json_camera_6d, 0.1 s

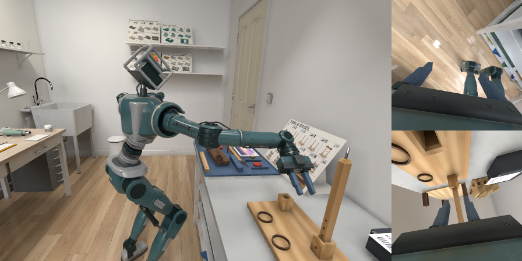R 365 200 647, 7 78 -62, 99 -1 11, 33. L -287 -70 1588, -3 96 28, 65 23 -72, 110. Base. Camera 514, 3 -96 -28
{"right": {"position": [0.365, 0.200, 0.647], "rotation": [-0.083, 0.627, 0.775, 0.994, -0.006, 0.111], "gripper": 0.033}, "left": {"position": [-0.287, -0.070, 1.588], "rotation": [0.758, -0.156, 0.634, 0.652, 0.229, -0.723], "gripper": 0.110}, "base": [0.000, 0.000, 0.000]}

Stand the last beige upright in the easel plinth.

{"right": {"position": [0.359, 0.196, 0.679], "rotation": [-0.090, 0.555, 0.827, 0.994, -0.005, 0.111], "gripper": 0.029}, "left": {"position": [-0.287, -0.070, 1.588], "rotation": [0.758, -0.156, 0.633, 0.652, 0.229, -0.723], "gripper": 0.110}, "base": [0.000, 0.000, 0.000]}
